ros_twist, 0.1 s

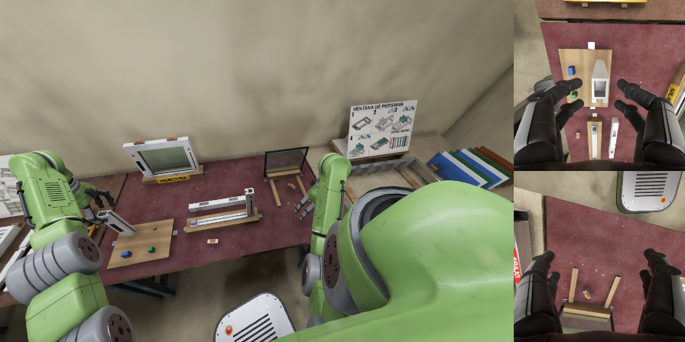R 326 -405 161, 0 0 -100, 0 100 0, 126, tips 18 -74 147, 18 74 147, -18 74 147, -18 -74 147. L 635 355 214, -1 -1 -100, 96 -26 -1, 49, tips 19 32 146, 18 -33 147, -18 -32 147, -18 33 147. Base. Camera 104 -34 800, 60 -29 -75, -43 -90 0

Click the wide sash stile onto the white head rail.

right_twist: {linear: {x: 0.000, y: 0.000, z: 0.000}, angular: {x: 0.00, y: 0.00, z: 0.00}}
right_gripper: {position: 0.126}
right_thumb: {thumb_x: 0.000, thumb_y: 0.000, thumb_z: 0.000}
right_index: {index_x: 0.000, index_y: 0.000, index_z: 0.000}
right_middle: {middle_x: 0.000, middle_y: 0.000, middle_z: 0.000}
right_ring: {ring_x: 0.000, ring_y: 0.000, ring_z: 0.000}
left_twist: {linear: {x: 0.006, y: -0.004, z: -0.079}, angular: {x: 0.00, y: 0.00, z: 0.00}}
left_gripper: {position: 0.041}
left_thumb: {thumb_x: 0.000, thumb_y: -0.026, thumb_z: 0.000}
left_index: {index_x: 0.000, index_y: 0.031, index_z: 0.001}
left_middle: {middle_x: 0.000, middle_y: 0.031, middle_z: 0.001}
left_ring: {ring_x: 0.000, ring_y: -0.031, ring_z: 0.001}
cmd_vel: {linear: {x: 0.000, y: 0.000}, angular: {z: 0.00}}
